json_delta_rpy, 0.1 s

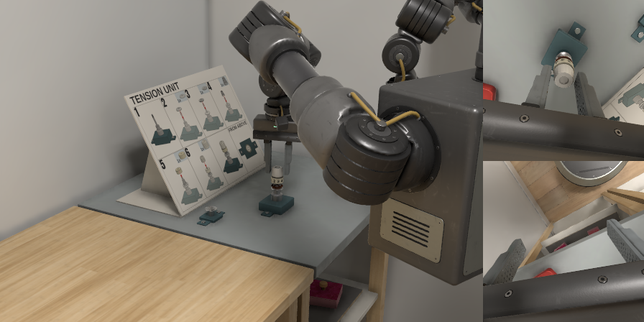R 306 -125 191, -10 -10 -99, -10 99 -9, 110. L 583 -9 100, 0 0 -100, 75 66 0, 32. Camera -559 951 637, 76 -57 -33, -60 -80 1

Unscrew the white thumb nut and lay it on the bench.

{"left": {"position": {"x": -0.4, "y": -0.4, "z": -0.6}, "rotation": {"roll": 0.1, "pitch": -0.2, "yaw": -12.0}, "grip": 0.36}}
